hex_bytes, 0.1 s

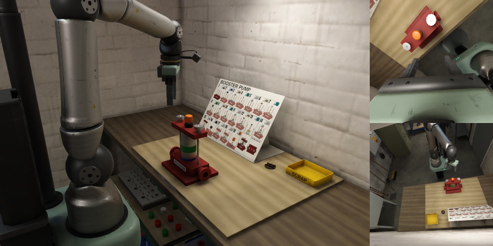R -49 280 982, -1 100 0, -9 0 -100, 70. Base. Camera 597, 0 35 94, 100 1 0

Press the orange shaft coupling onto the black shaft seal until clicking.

done
